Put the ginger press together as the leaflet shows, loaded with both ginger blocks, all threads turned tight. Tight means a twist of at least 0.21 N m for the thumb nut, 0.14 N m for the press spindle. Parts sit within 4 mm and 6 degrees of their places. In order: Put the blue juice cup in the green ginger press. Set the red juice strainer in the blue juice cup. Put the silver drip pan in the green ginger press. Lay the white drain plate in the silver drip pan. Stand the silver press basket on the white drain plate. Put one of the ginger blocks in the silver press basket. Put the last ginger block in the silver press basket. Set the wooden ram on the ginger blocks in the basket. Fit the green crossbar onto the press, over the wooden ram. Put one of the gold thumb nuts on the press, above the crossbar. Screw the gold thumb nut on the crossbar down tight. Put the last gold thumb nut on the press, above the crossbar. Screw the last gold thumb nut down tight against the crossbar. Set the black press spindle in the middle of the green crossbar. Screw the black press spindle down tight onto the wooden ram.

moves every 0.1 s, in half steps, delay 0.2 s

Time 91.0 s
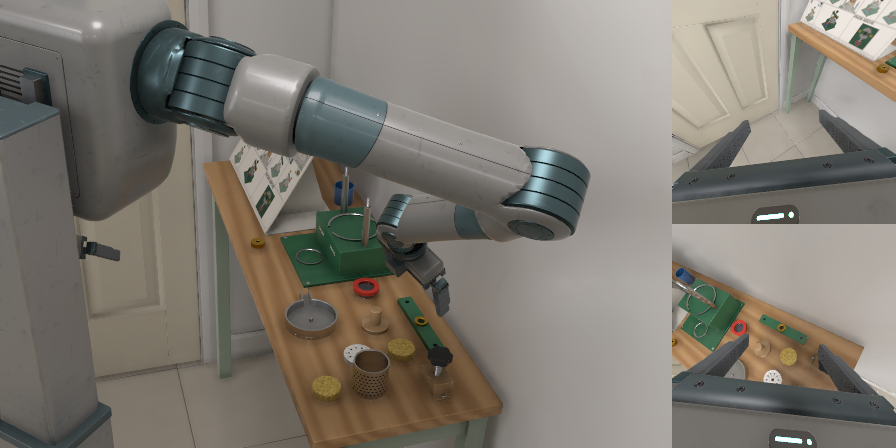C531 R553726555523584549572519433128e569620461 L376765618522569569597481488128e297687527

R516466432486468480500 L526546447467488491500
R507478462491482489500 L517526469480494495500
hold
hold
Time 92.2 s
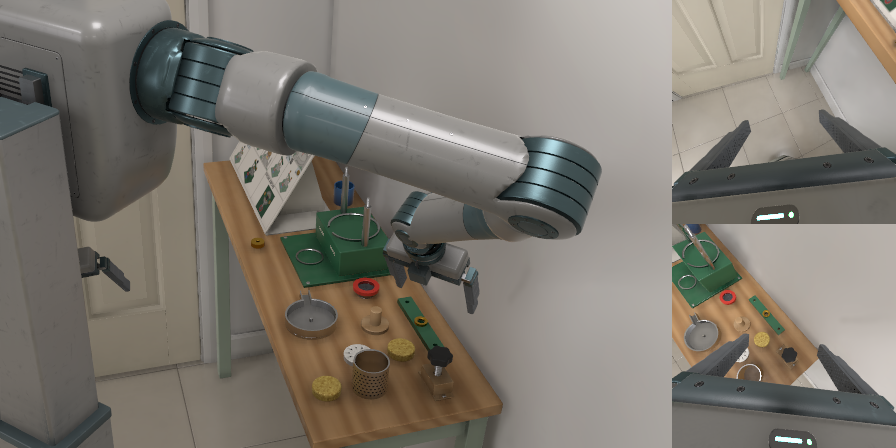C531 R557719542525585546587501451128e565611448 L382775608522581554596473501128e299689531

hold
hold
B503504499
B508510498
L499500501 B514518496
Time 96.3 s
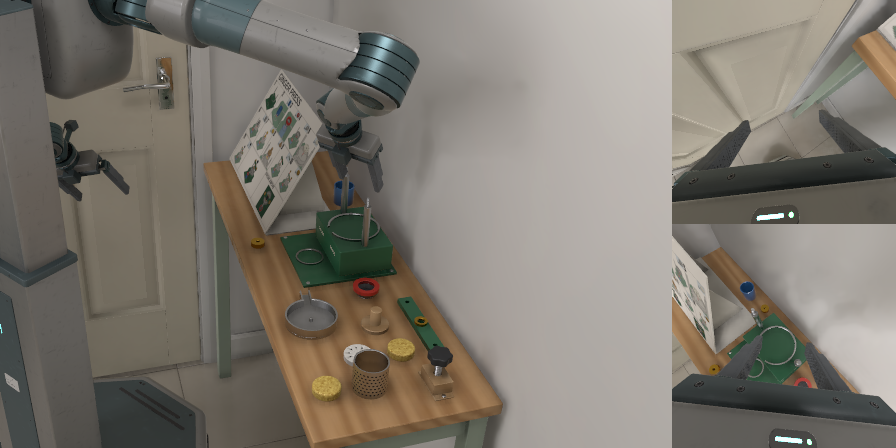C531 R524717646520585548588507453080e524615543 L358775717529581551596473488128e266689651

R478548613507480518500
R494550612505482516500e529528616
R510552612505484516500
R515552611505486516500
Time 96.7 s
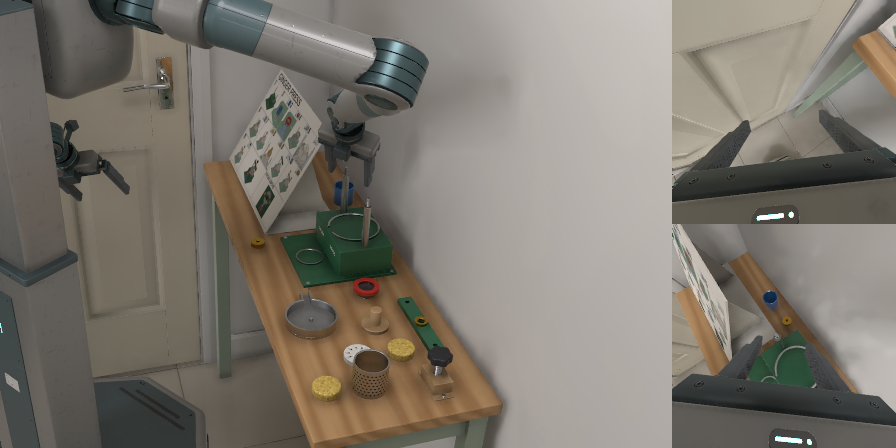C531 R520726666504585553592518464080e529622561 L358775717529581550596473488128e266689651

R515552608507490515500
R510548602504492511500
R502548588504492505500
R497546575504490498500
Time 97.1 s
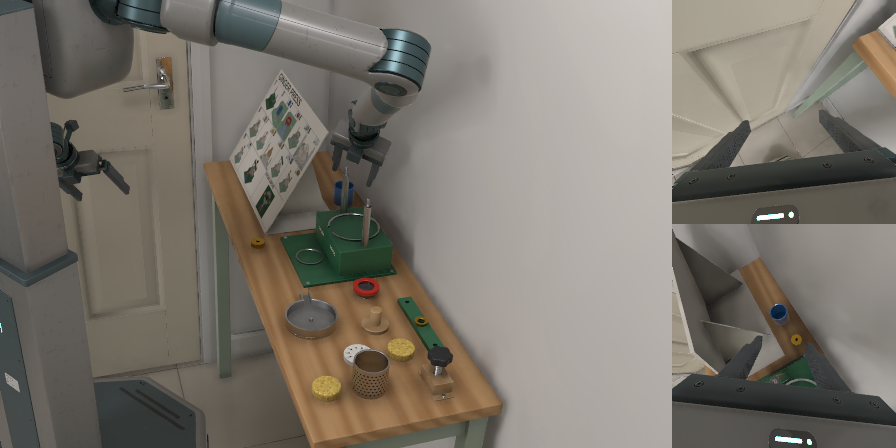C531 R522735686492583555592528472080e532624584 L358775717529581550596473488128e266689651

R493544560503490492500
R492540551504488488500
R490534547503484482500
R488530546503480480500
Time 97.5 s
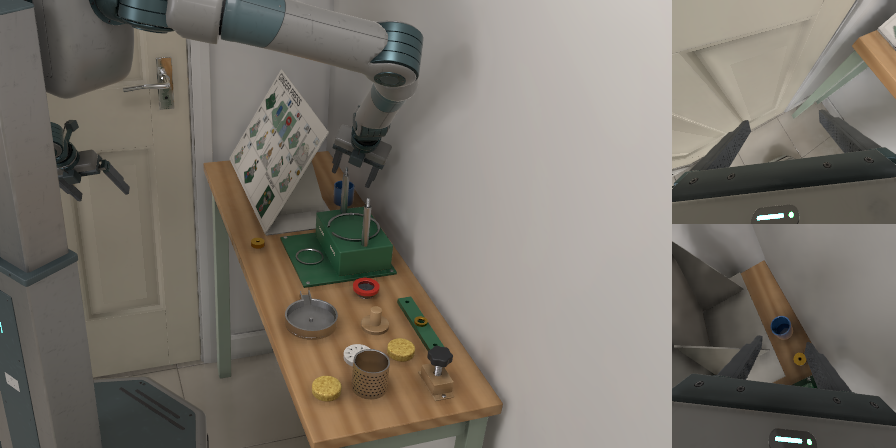C531 R522744698490582556594526478080e531628599 L358775717529581550596473488128e266689651

R487524545503476475500
R486520539506474472500
R488514533506474472500
R491508523506476475500
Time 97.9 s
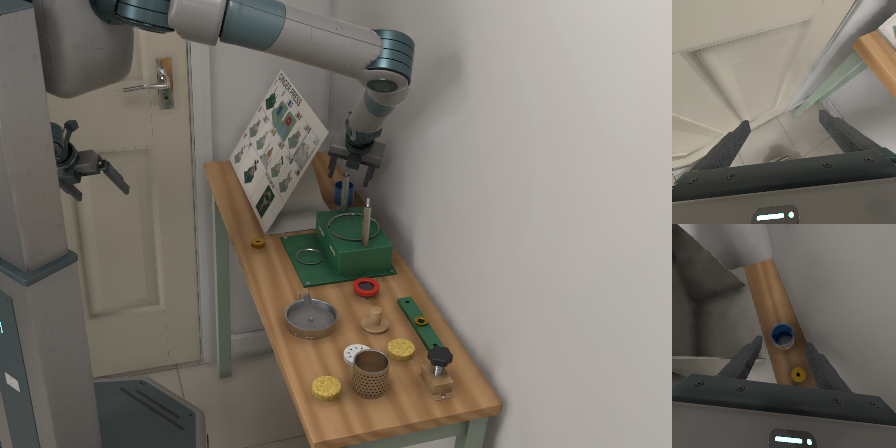C531 R520749706493582557599513492080e528634606 L358775717529581550596473488128e266689651

R494502515504482481500
R496500509504488488500
R496498505502494494500
hold
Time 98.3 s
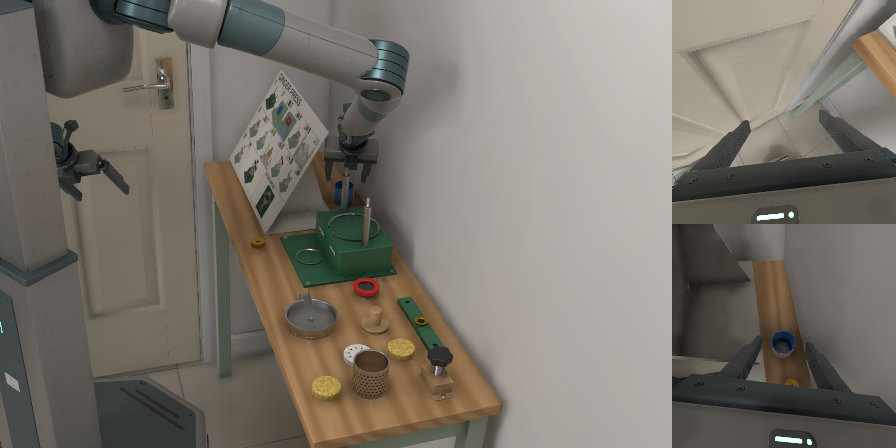C531 R519750709497581559600501504080e527638607 L358775717529581550596473488128e266689651

hold
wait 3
R497496498
hold
R497496498
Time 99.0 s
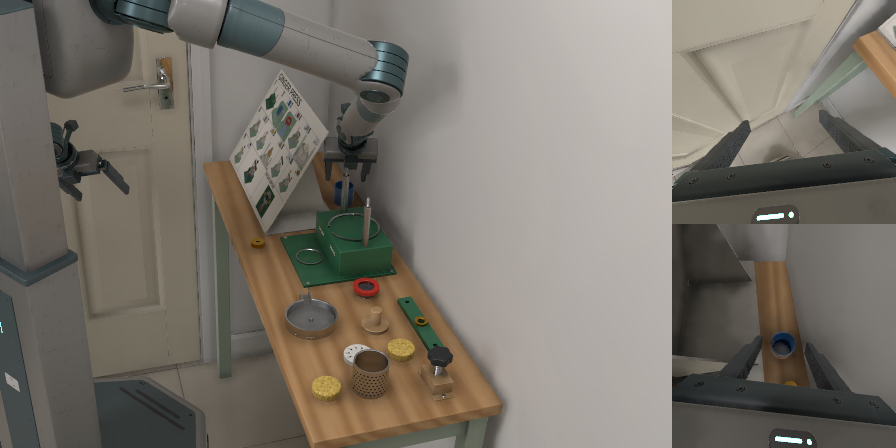C531 R519750709497581559600500505080e527639607 L358775717529581550596473488128e266689651

hold
hold
R498516503500500500494
R497534510
R497552515
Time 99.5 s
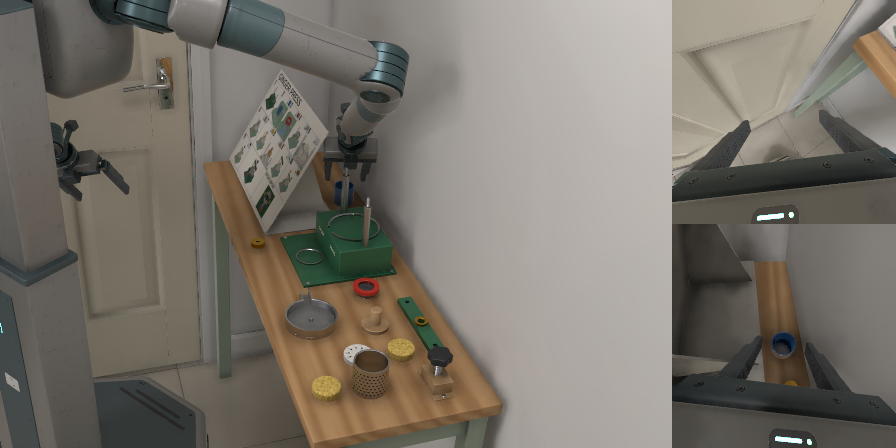C531 R518750709497581559600500505079e527639607 L358775717529581550596473488128e266689651

R499554519
R497548518
R498536513
R498520506
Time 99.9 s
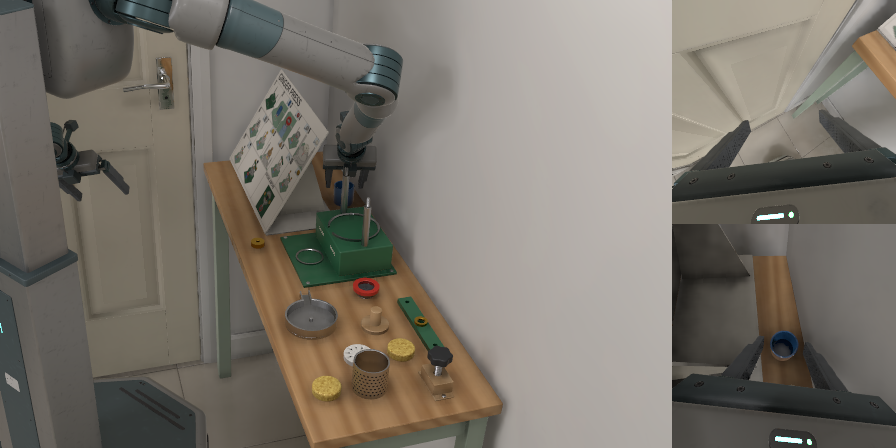C531 R518759712497581559600500506074e523644614 L358775717529581550596473488128e266689651

R498508503
hold
hold
hold
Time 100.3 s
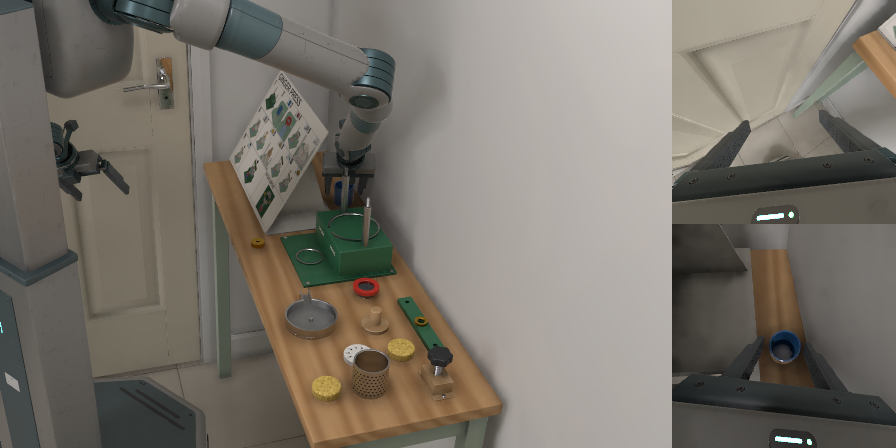C531 R518763714497581559600500505074e522646616 L358775717529581550596473488128e266689651

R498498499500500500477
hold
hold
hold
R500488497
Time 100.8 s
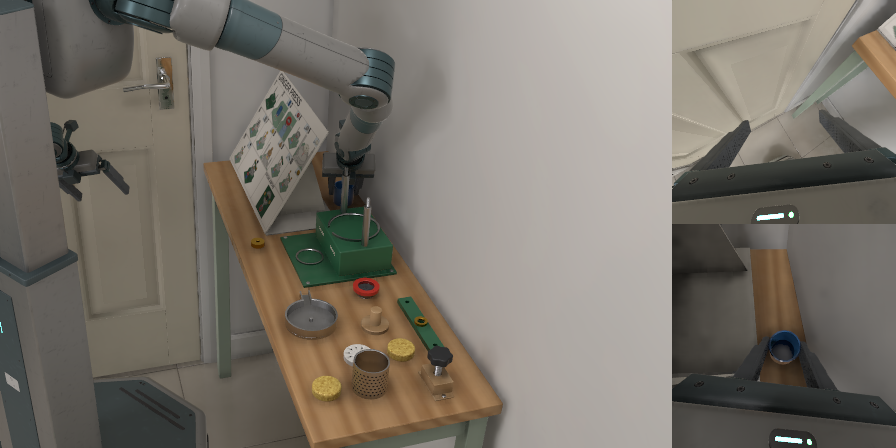C531 R518763714497581559600500505053e522646616 L358775717529581550596473488128e266689651

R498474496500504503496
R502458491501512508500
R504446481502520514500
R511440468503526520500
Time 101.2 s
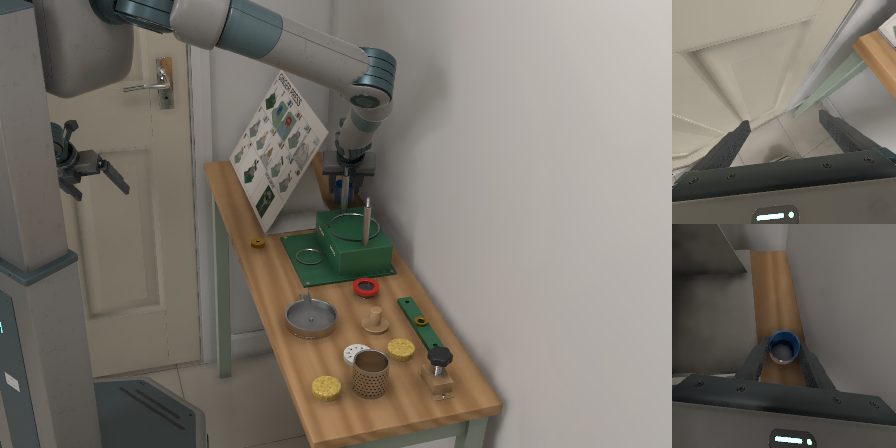C531 R518758713497581559600503501053e523644614 L358775717529581550596473488128e266689651

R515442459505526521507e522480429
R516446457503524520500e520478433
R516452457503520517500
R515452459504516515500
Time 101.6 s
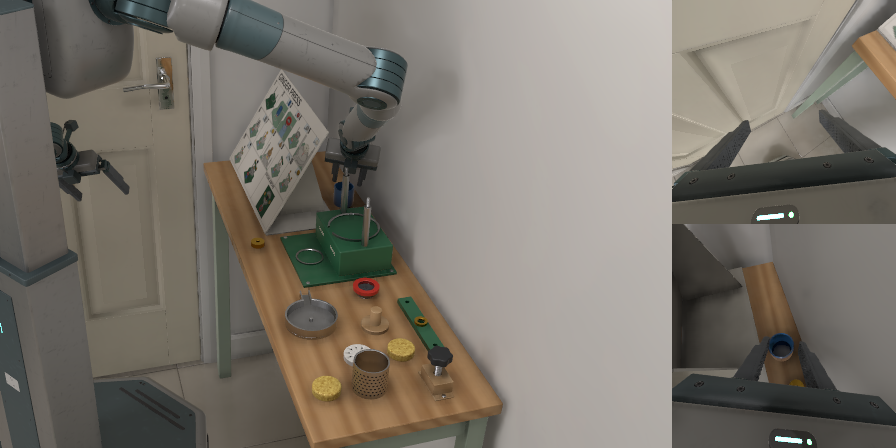C531 R521750707497579561598513488050e527641602 L358775717529581550596473488128e266689651

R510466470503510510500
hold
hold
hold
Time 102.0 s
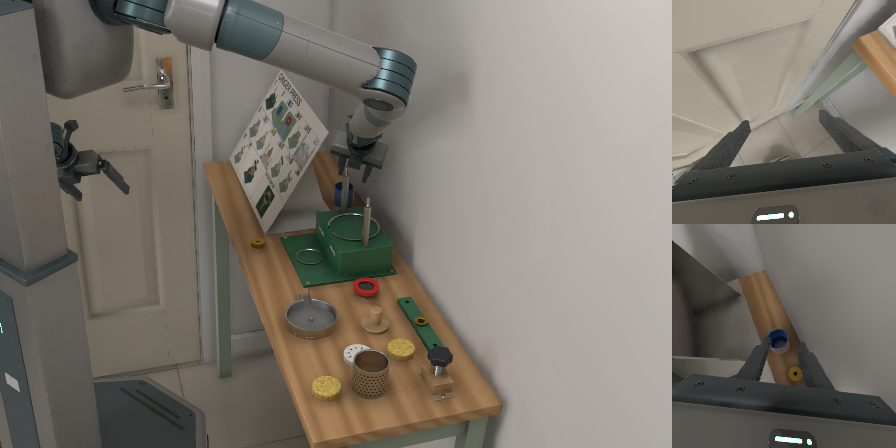C531 R523744702496578562596520481050e529637594 L358775717529581550596473488128e266689651

R491508508498492493523
R485520517495482486500
R481528523494474481500
R481532526494470478500
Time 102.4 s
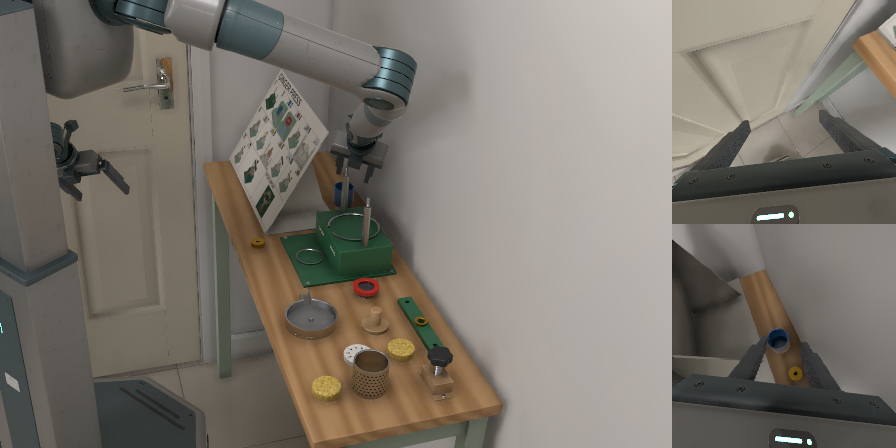C531 R522745703496579561597517484073e529637597 L358775717529581550596473488128e266689651

R482534524494468478500
R483536523493470480500
R486538522495478484500
R490538520497486490500
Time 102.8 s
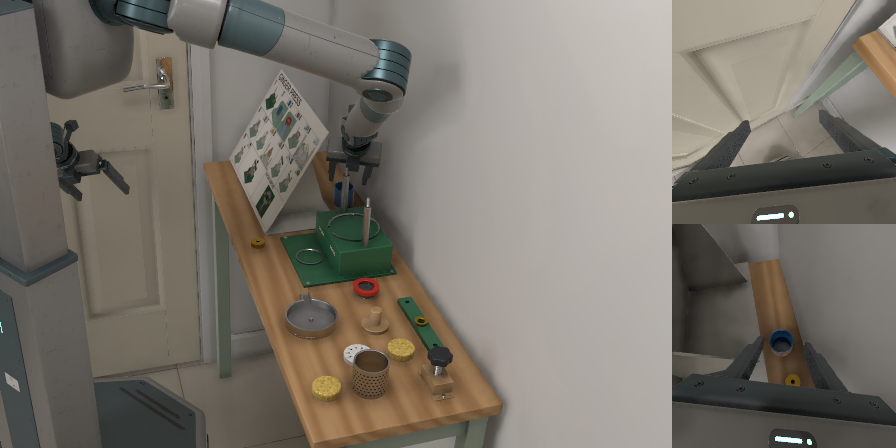C531 R519752707495582557600504503073e527637608 L358775717529581550596473488128e266689651

R493540517
R497540515
R496536512
R497528510
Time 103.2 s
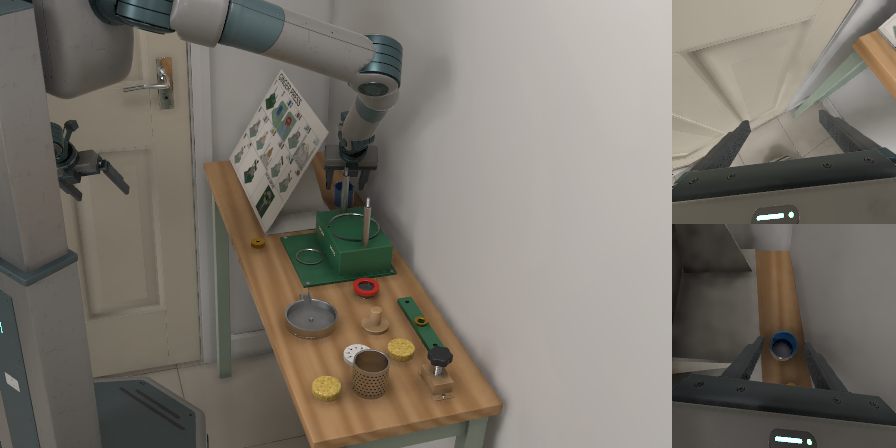C531 R518759711495583556600500509073e524640616 L358775717529581550596473488128e266689651

R499516504
hold
hold
hold
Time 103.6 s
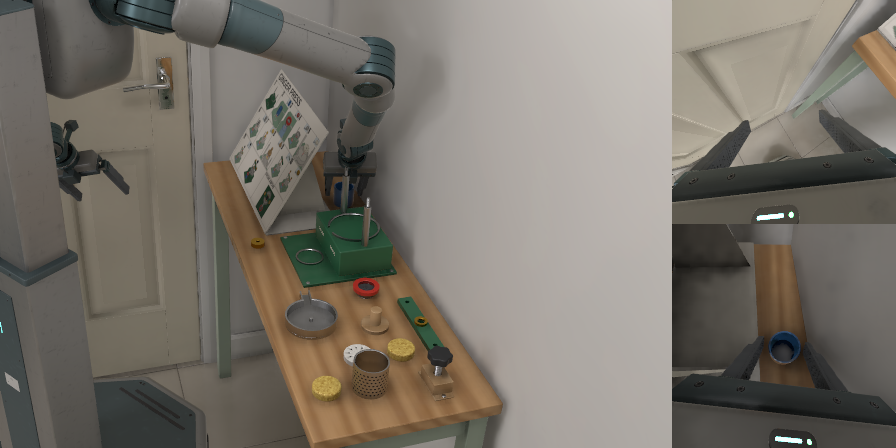C531 R518763713495583556600500509073e522642620 L358775717529581550596473488128e266689651

R498498499500500500476
hold
hold
hold
R498494499
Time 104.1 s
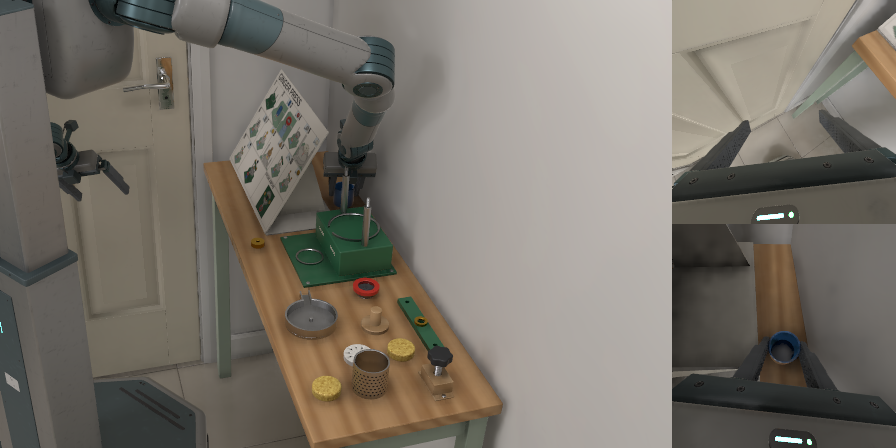C531 R518763713495583556600500509053e522642620 L358775717529581550596473488128e266689651

R498482496502504501496
R499468494501510506505
R500456487500520513500
R500450483502528521500
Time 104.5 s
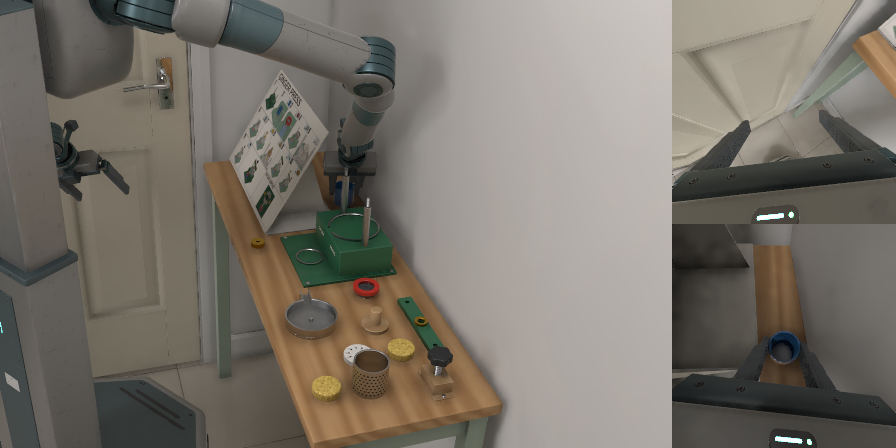C531 R518761712495583556600501506053e523641618 L358775717529581550596473488128e266689651

R506452472503532527500
R509454464503532527500
R511454461502526524500
R511454458502522521500
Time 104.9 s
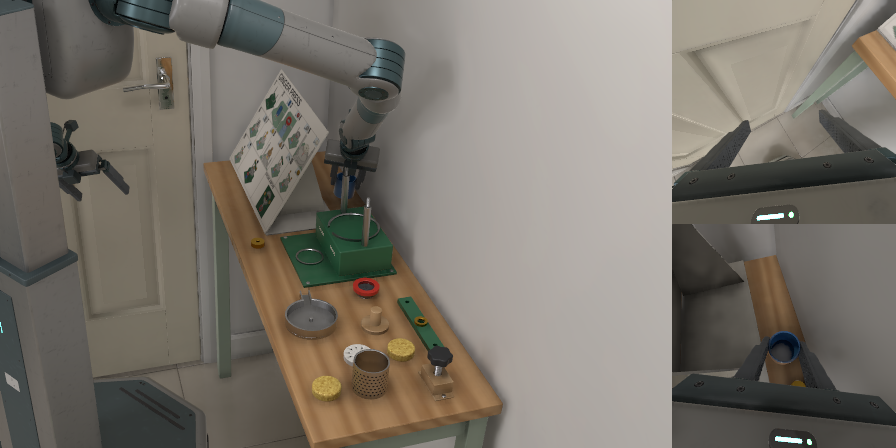C531 R520753708494581558598515489053e527638609 L358775717529581550596473488128e266689651

R511452458504518518500
R510452456505516516500
R509450454505514514500
R507446453506512512500
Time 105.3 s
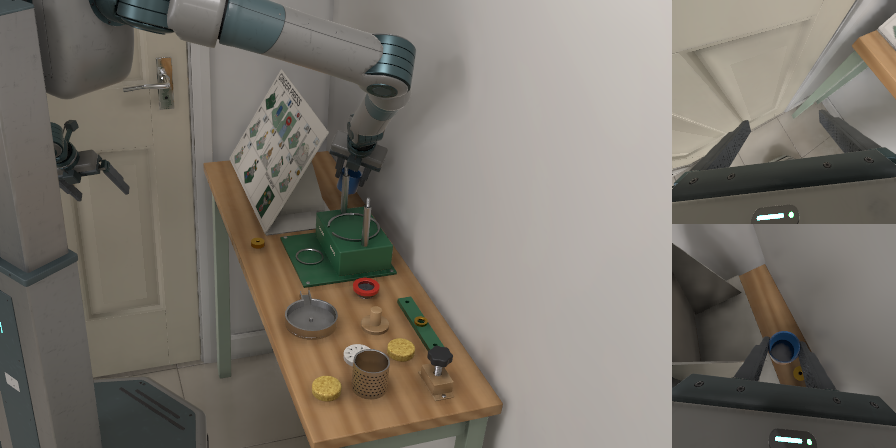C531 R522744700492579561593528476053e530633599 L358775717529581550596473488128e266689651

R504440448507514510500
R502428444507516508500
R497414440507520500500
R494398441508522493500
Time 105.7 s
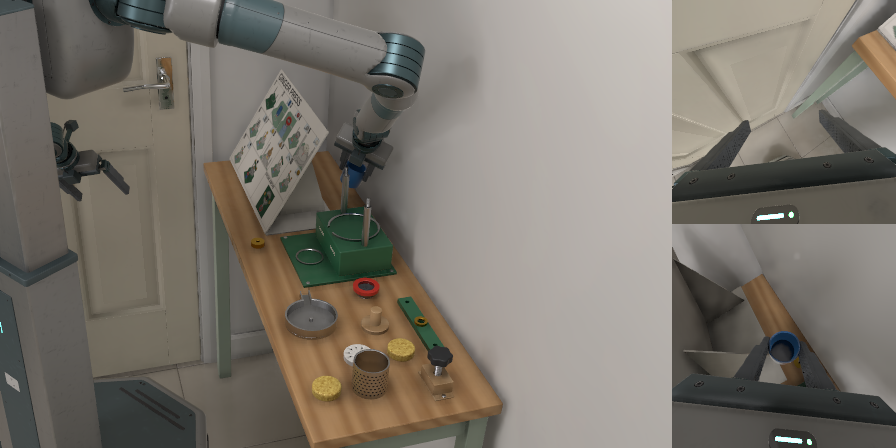C531 R524735693493577564589533470053e531629584 L358775717529581550596473488128e266689651

R497386440506524489500
R498380439504524488500
R483396428500524487500
R463424415497524488500
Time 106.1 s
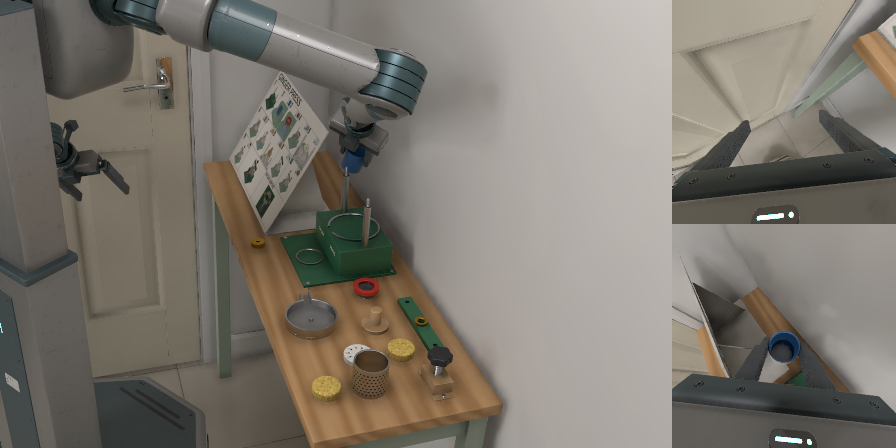C531 R523717682505575566586530459053e529627563 L358775717529581551596473488128e266689651

R441464404493522490500
R426500401489520492500
R423538409488520493500
R427568417488520493500
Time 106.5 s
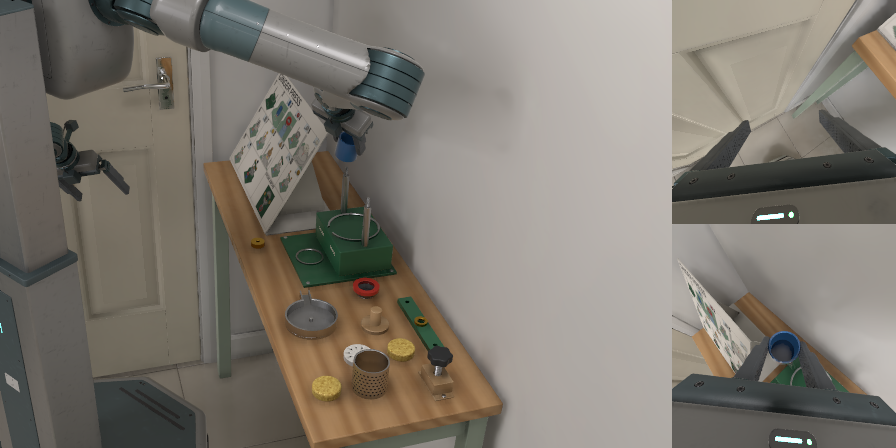C531 R515708666519576562581523446053e525624550 L358775717529581550596473488128e266689651

R437592426486522492500
R444604431486522492500
R450612436486522492500
R453614436486520492500
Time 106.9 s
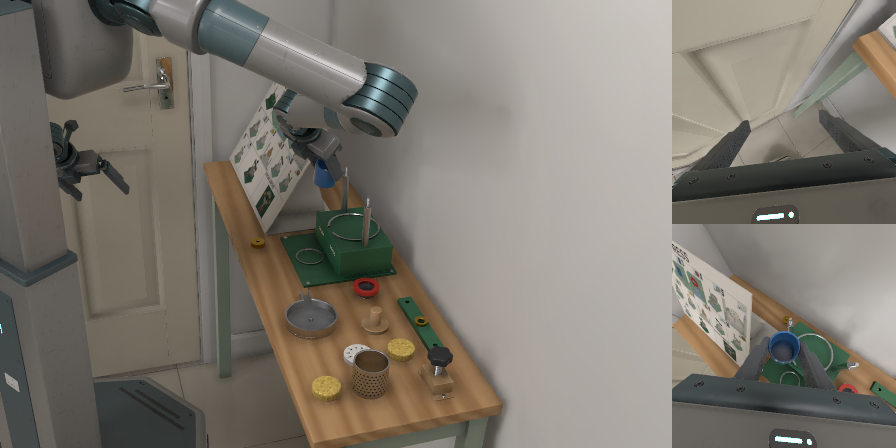C531 R504722653530580552575514435053e523633552 L358775717529581550596473488128e266690651

R460612440486520492500
R463608445486520492500e473586537
R472598460488518493500
R482582474489512494500
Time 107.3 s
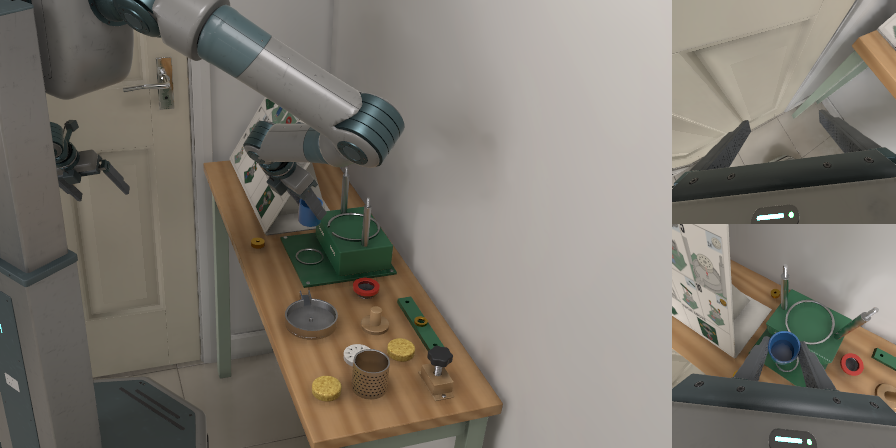C531 R497744641541582540565504424053e519649556 L358775717529581550596473488128e266690651

R490556487492508497500
R495530494
hold
hold
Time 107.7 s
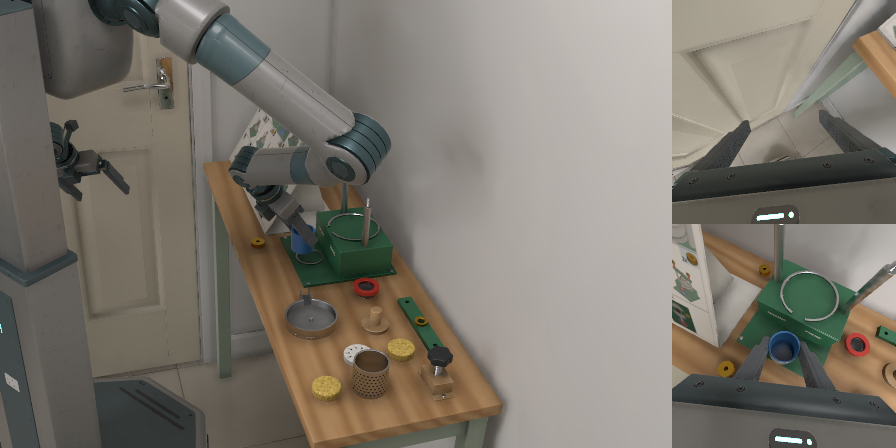C531 R495754639544583535562500421053e516658561 L358775717529581550596473488128e266690651

hold
R510500507
R519502514
R523510517503500500500
R516516512
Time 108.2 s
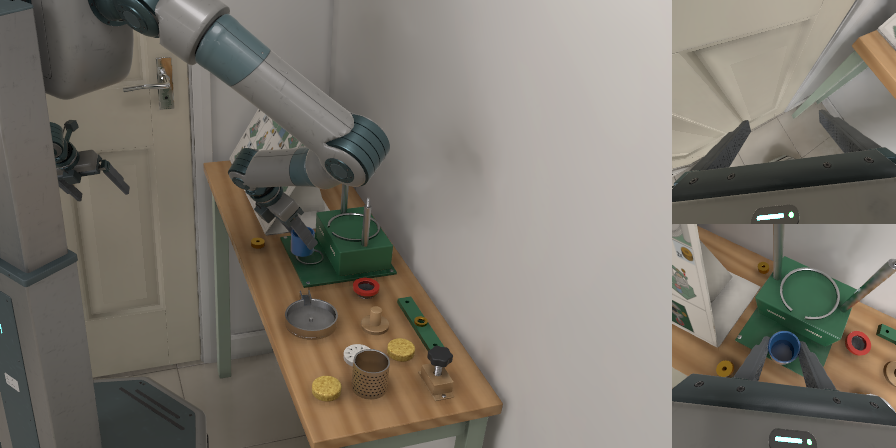C531 R496754640544583534562500421053e516658562 L358775717529581550596473488128e266690651

R508518506
R502516501
R498514499
R498514499
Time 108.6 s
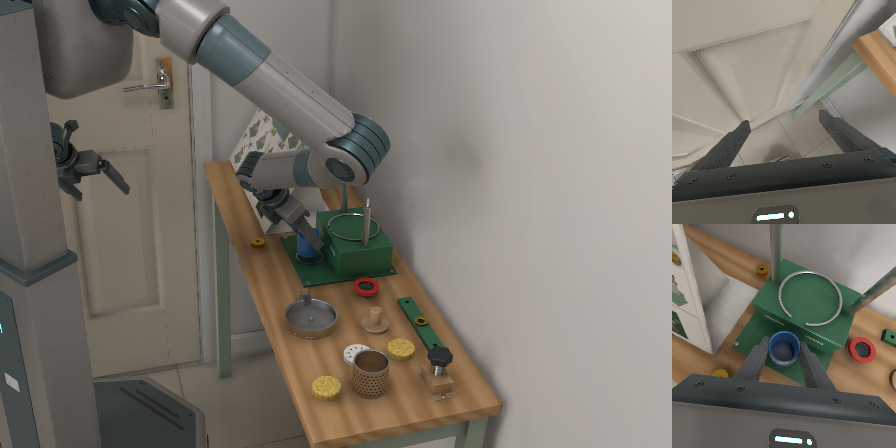C531 R499757642544583535562501421053e516659562 L358775717529581550596473488128e266690651

R498514499
R498512499
R496508499
hold
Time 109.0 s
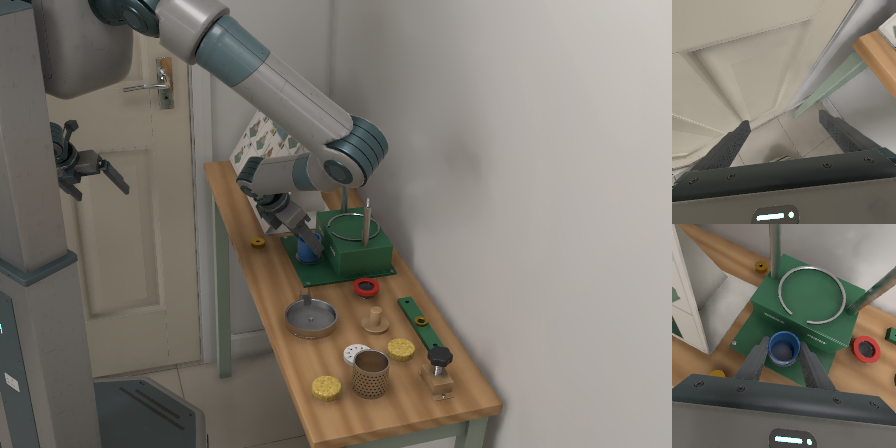C531 R499760642544582535562501421053e515660563 L358775717529581550596473488128e266690651

hold
R496500499500500500529
hold
R498496499
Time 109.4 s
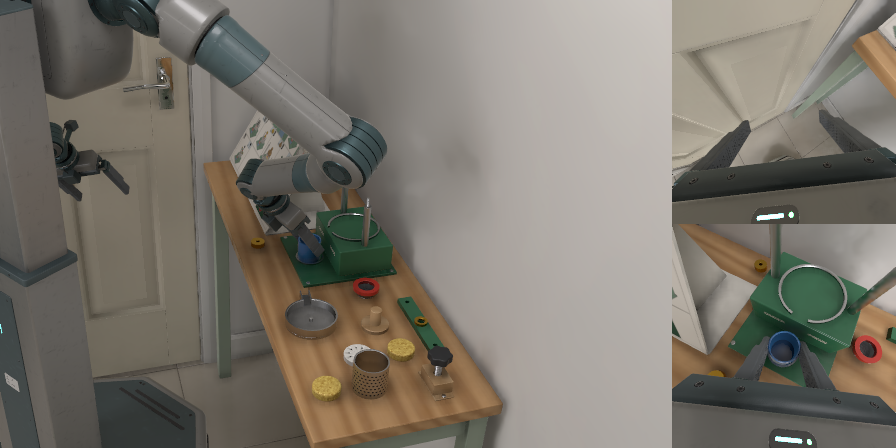C531 R499761642545582535562500421054e515660563 L358775717529581550596473488128e266690651

R498492499
R495476494
R490456487
R495434474499494502500
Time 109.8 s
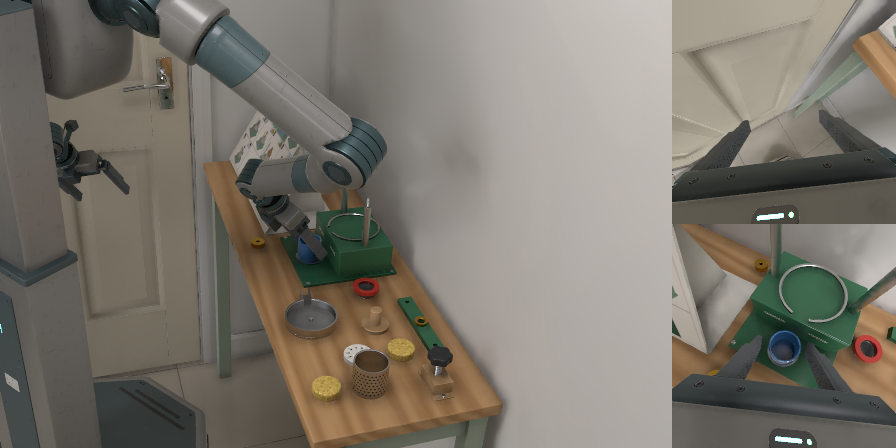C531 R499760642545582535562500421082e515660563 L358775717529581550596473488128e266690651

R508422456499490502500
R533430435496484502500
R557450420496480502500
R576472414496476502500
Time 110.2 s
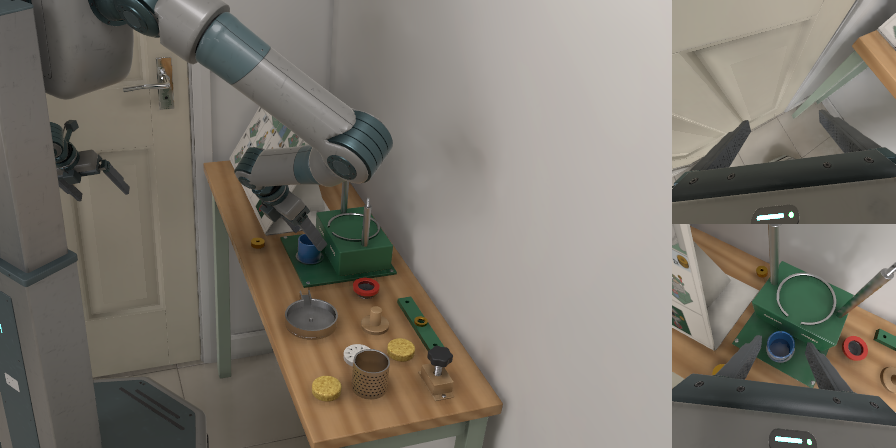C531 R499750637542583536565500424082e518649555 L358775717529581550596473488128e266690651

R583488412498474503500
R586500414498474503500
R586512417498474503500
R583526427498476503500
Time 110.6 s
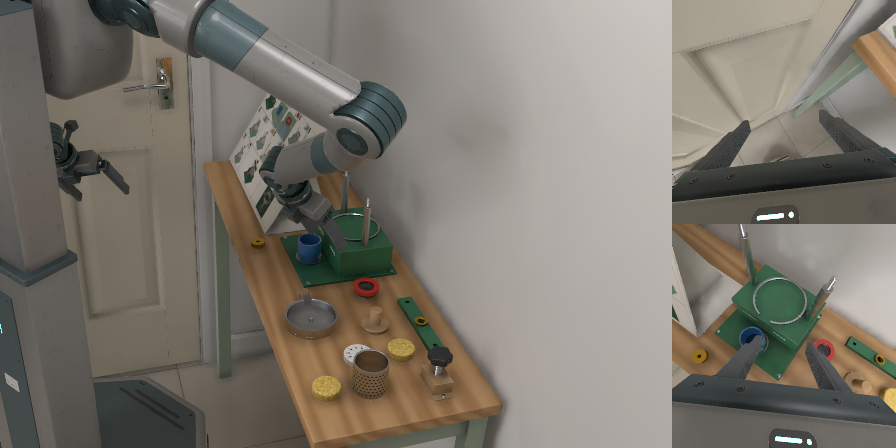C531 R512745622536584540575500433082e519629540 L358775717529581550596473488128e266690651

R576540441497478500500
R557552467497484500500
R534556491
R515542503500496500500
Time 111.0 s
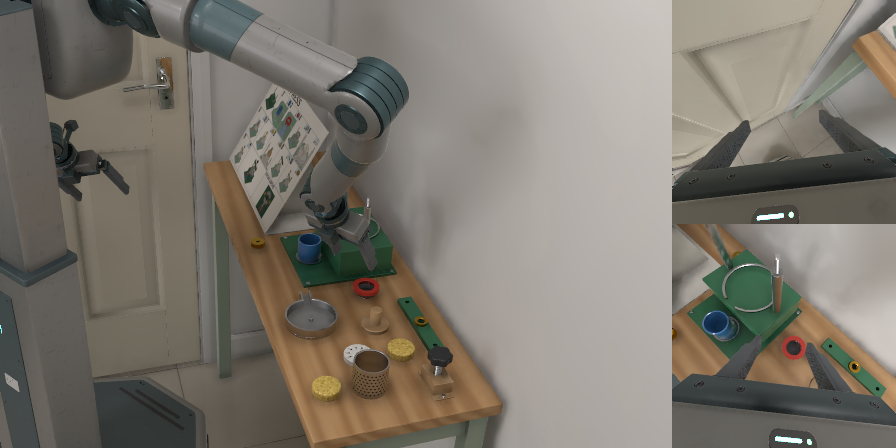C531 R526750610529585543583500445082e518623535 L358775717529581551596473488128e266690651

R505522504
hold
R500500500
R500498500
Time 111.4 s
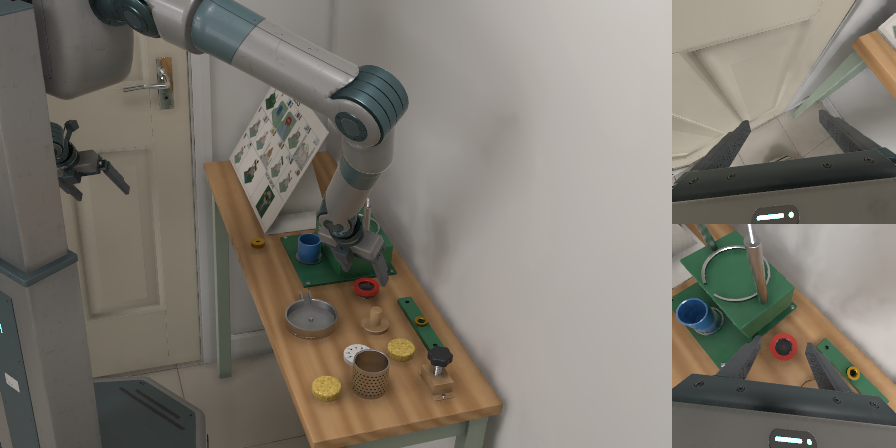C531 R530757610527586544585500447082e518627537 L359775717529581550596473488128e266690651

hold
hold
hold
hold
R497496500
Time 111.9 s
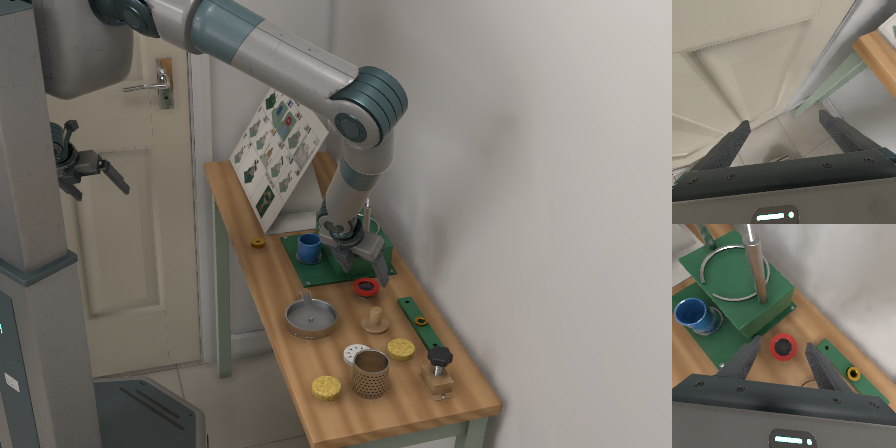C531 R530757610527585544585500447082e518627537 L358775717529581550596473488128e266690651

R496496502
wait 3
R502518504
R504538508499498502500
R507550510
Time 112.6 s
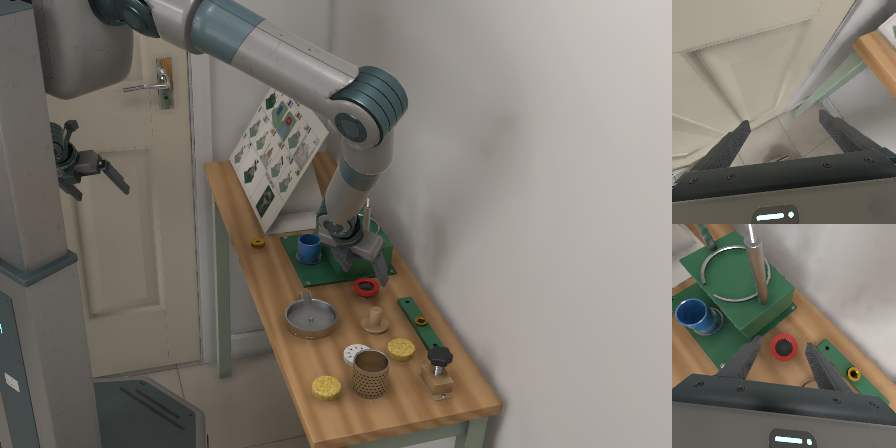C531 R530758610527585544585500447082e518628537 L358775717529581550596473488128e266690651

R506544512e504536528
R504526508
R499510504
hold
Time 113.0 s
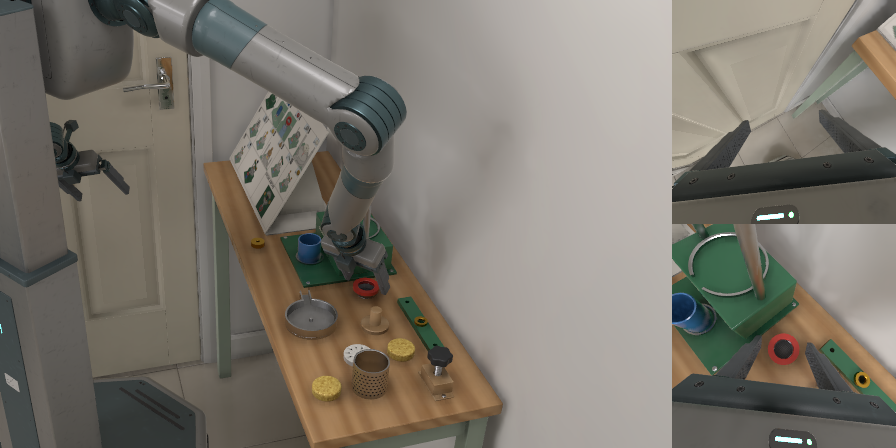C531 R531765612526586544585501448082e519634542 L359775717529581550596473488128e266690651

hold
hold
R497498500500500500473
hold
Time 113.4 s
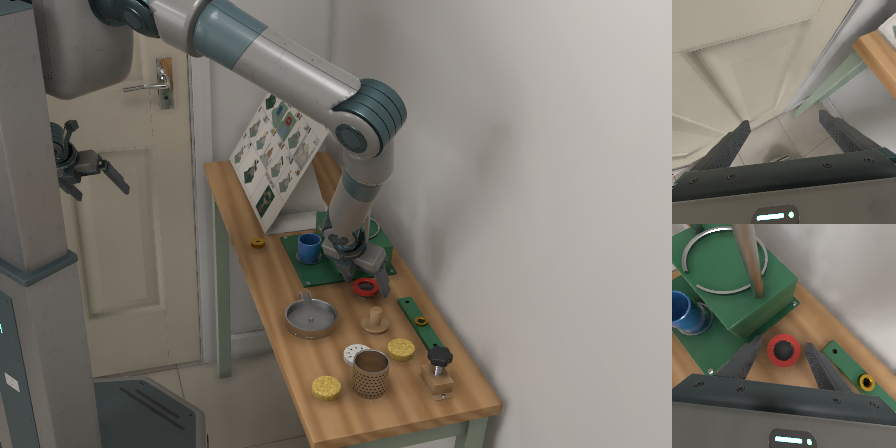C531 R531766612526586544585500448082e519634542 L358775717529581550596473488128e266690651

hold
hold
R498494499
R498478499500502500496
R496458499500504500500
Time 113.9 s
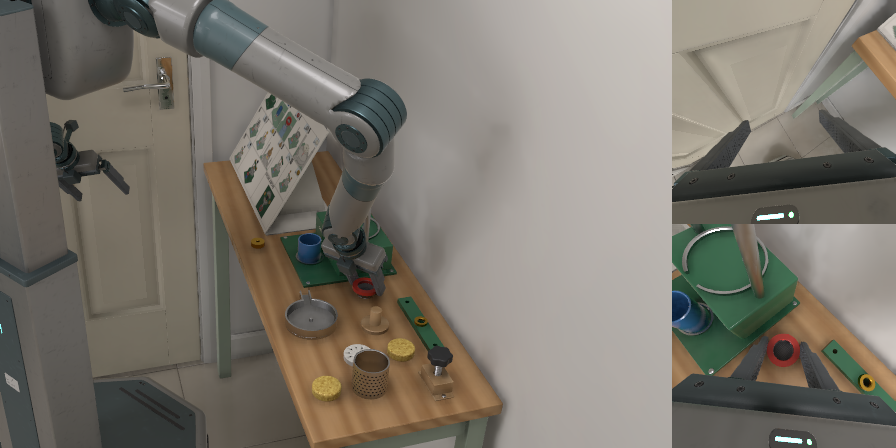C531 R531766612526586544585501448058e519634542 L358775717529581550596473488128e266690651

R487430498498510499500
R471410496498514499500
R447404498499522502500
R424410501499526502500
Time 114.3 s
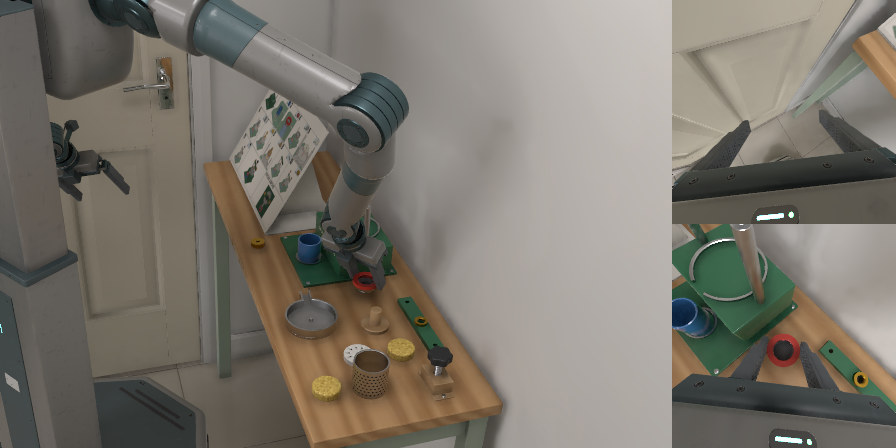C531 R531759612528586542583500445058e519627539 L359775717529581550596473488128e266690651

R408424514499528502500
R399438525500530500500
R398454544500530500500
R403466560500530500500
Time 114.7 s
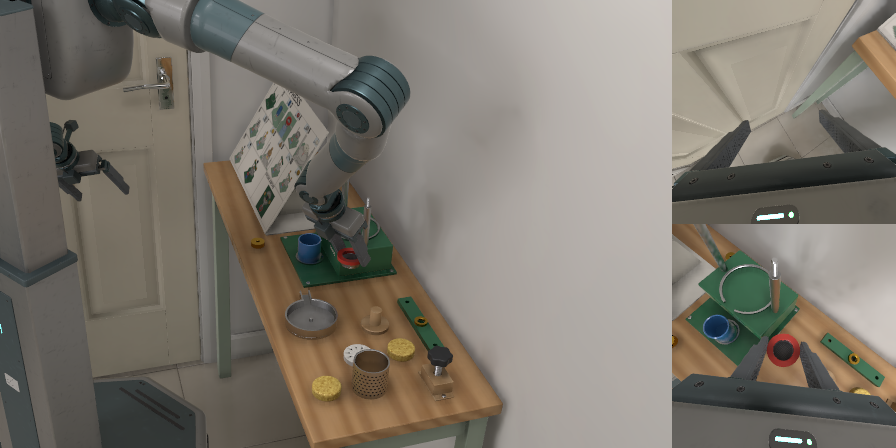C531 R518744613533587537574500433058e519623536 L358775717529581551596473488128e266690651

R413480580500530500500
R425494591501530498500e506616606
R444512596502528497500
R461526590501524496500
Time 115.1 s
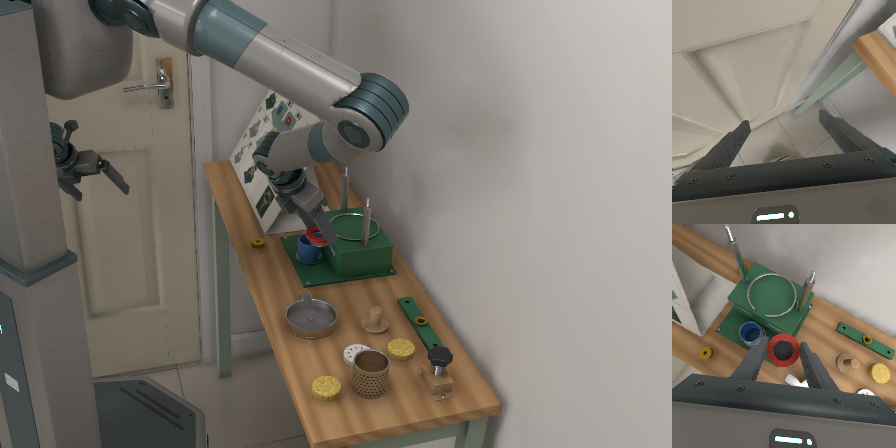C531 R502738624539587530560500420058e520639549 L358775717529581551596473488128e266690651

R477542565500518497500
R487548538
R495538514500506500500
R498520503
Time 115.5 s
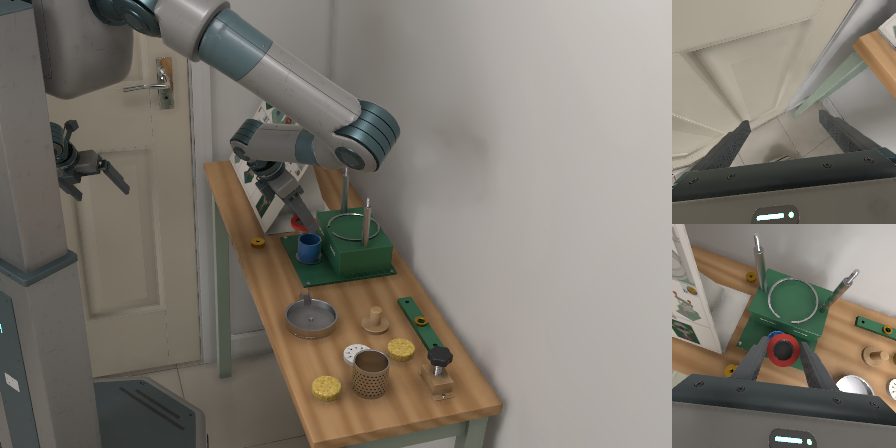C531 R495744638545586525549499413058e518655565 L358775717529581550596473488128e266690651

R500506500
hold
hold
hold
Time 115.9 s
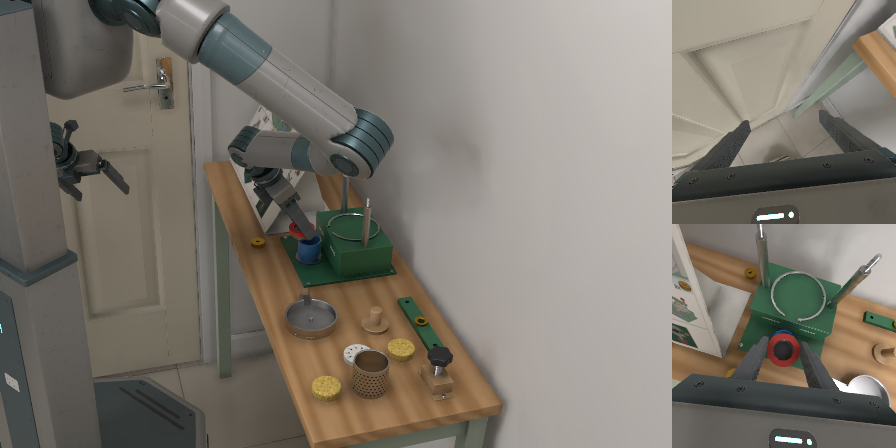C531 R495748639545586524547500412058e517657566 L358775717529581550596473488128e266690651

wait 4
R498498496
hold
hold
hold
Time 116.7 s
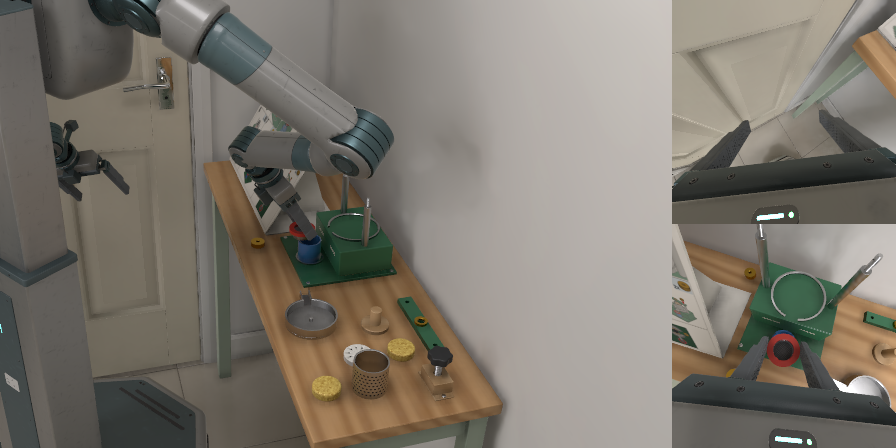C531 R495748639545586524547500412058e518657566 L358775717529581550596473488128e266690651

R509500504
R522502511503500500500
R527504515
R523508512
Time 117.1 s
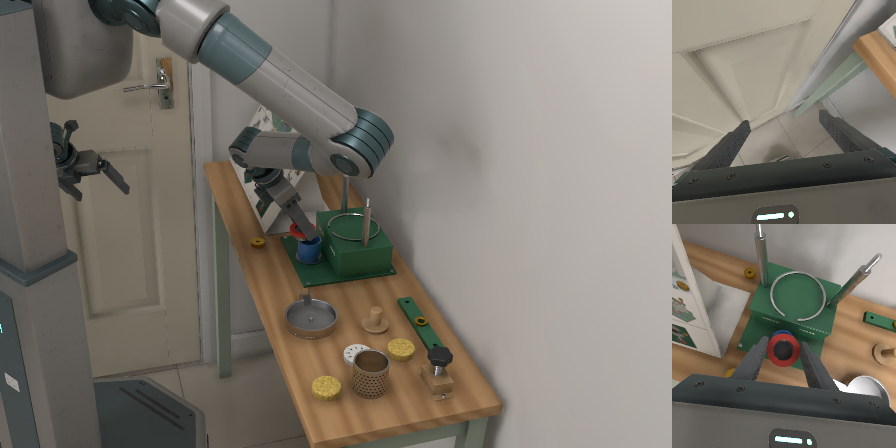C531 R497748640545586524547500412058e518656566 L358775717529581550596473488128e266690651

R512510507
R505512504
R498516499
R498524499
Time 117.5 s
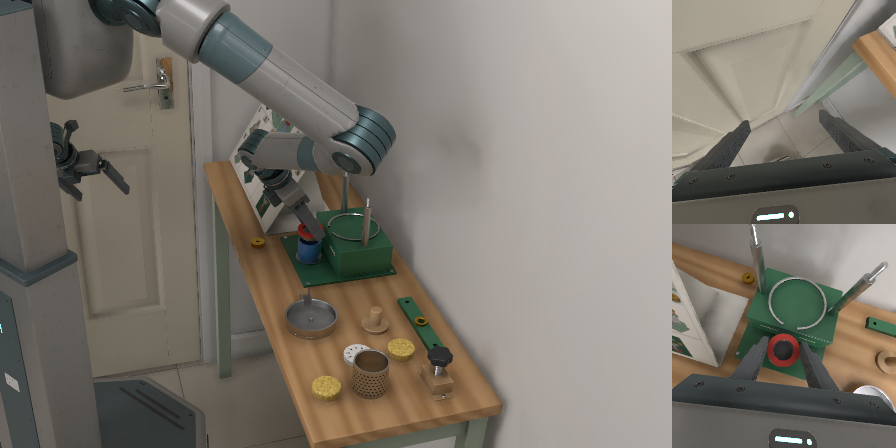C531 R500750642545586525547501412058e518656566 L358775717529581550596473488128e266690651

R500526497
R500524500
R498516499
hold
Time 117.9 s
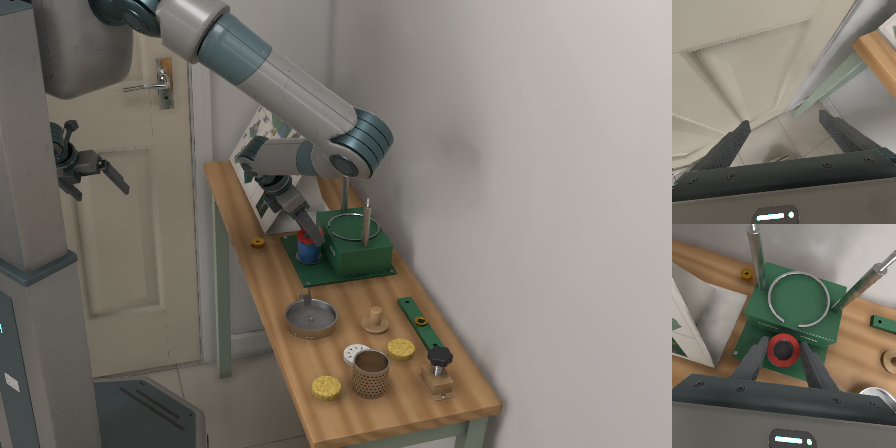C531 R500755642545586525547501412058e517658566 L358775717529581550596473488128e266690651

hold
hold
hold
R498498499500500500540
R498496499500500500540
